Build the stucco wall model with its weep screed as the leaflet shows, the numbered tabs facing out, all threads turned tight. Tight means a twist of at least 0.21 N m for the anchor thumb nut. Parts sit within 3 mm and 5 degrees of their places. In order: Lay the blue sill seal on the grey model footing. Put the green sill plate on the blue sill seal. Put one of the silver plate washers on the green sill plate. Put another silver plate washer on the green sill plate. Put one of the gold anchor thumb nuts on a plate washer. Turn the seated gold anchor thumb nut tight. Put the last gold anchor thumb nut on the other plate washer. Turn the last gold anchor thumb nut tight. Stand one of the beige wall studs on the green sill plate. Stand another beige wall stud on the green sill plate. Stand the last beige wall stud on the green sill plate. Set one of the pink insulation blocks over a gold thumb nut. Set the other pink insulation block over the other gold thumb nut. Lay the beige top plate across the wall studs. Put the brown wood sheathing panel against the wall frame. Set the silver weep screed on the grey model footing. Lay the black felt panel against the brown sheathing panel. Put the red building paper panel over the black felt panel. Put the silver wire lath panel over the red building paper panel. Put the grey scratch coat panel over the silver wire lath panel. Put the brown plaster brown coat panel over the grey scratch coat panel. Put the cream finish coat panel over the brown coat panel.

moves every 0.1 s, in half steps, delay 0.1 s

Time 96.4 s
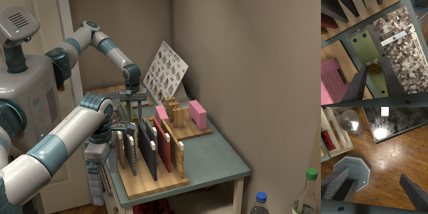C530 R455697468500600500481500402128e407644399 L461765663500600500400500490037e406667720

L498498499500518500500
L498498499500580500500
L498498499500626500500
L498498499500646500500
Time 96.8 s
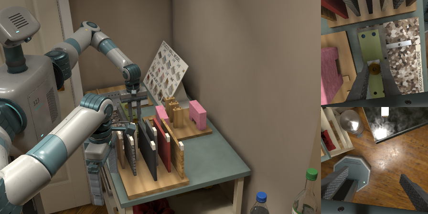C530 R455697468500600500481500402128e407644399 L461765663500600500402500479027e406667720

L498498499500652500500e503502497
L498498499500654500500
L498498499500656500500
L498498499500656500500
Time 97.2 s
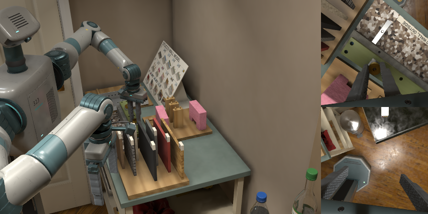C530 R455697468500600500481500402128e408644399 L461765663499600500416499554027e406667720

L498498499500656500500
L498498499500656500500
L498498499500656500500
L498498499500656500500e498502499
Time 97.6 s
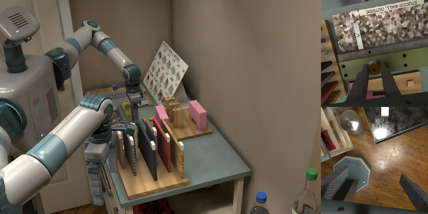C530 R455697468500600500481500402128e408644399 L461765663500600500482500598027e406667720

L498498499500656500500
L498498499500656500500
L498498499500656500500
L498498499500656500500
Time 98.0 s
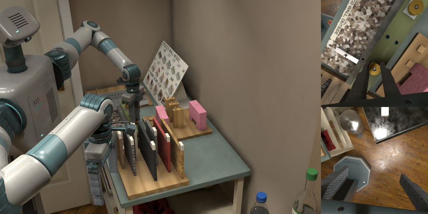C530 R455697468500600500481500402128e408644399 L461765663500600501560500580027e406667720

L497498497500656500500
L497498497500656500500
L497498497499656502500
L497498497499656502500e501502498
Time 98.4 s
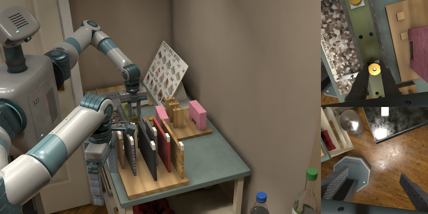C530 R455697468500600500481500402128e407644399 L461765663500600500599500510027e406666720

Re499492502 L497498497500656500500
L497498497500656500500
L497498497500656500500
L497498497502656501500
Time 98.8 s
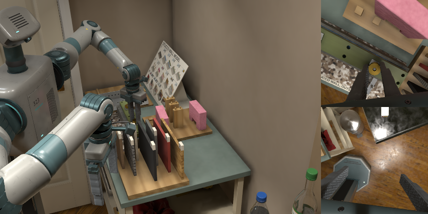C530 R455697468500600500481500402128e407643399 L461765663500600500575500434027e406666720

L497498497502656501500e504502498
L497498497502656501500
L497498497502656501500
L497498497502648501500
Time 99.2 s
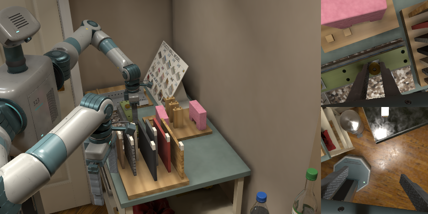C530 R455697468500600500481500402128e407643399 L461765663500600500503500400027e406666720

L497498497500610500500
hold
L497498497500528500500
hold
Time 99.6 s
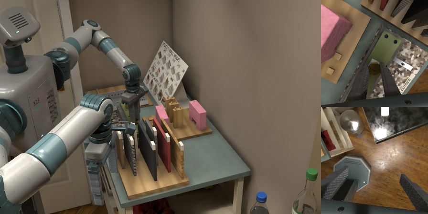C530 R455697468500600500481500402128e407643399 L461765663500600500442500419027e406665720

hold
hold
L497498497500454500510
L497498497500408500500
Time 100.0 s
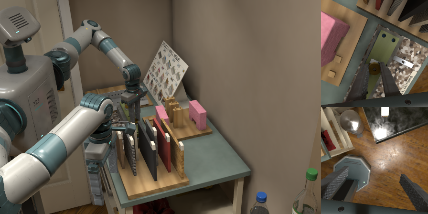C530 R455697468500600500481500402128e407643399 L461765663500600500438500421027e406665720

L498498499502368501500
Re503500500 L497498500502352501500e503506500
L499498502500346500500
L497498500500344500500
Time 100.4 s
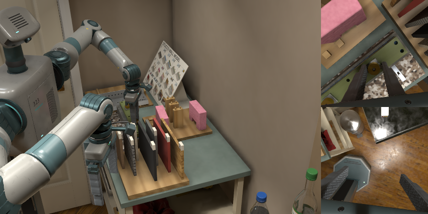C530 R455697468500600500481500402128e407643399 L461765662500600500488500401037e407665720

L497500500500342500500
L496500499500344500500
L498498499500344500500
L498498499500344500500e503504497
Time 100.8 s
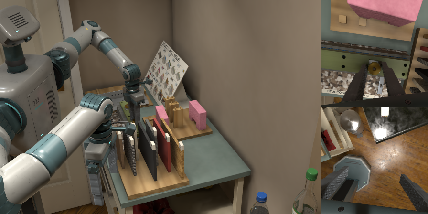C530 R455697468500600500481500402128e407643399 L461765663500600500564500424037e406666720

L498498499500344500500
L497498500500344500500
L497498500501344498500
L497498500501344498500
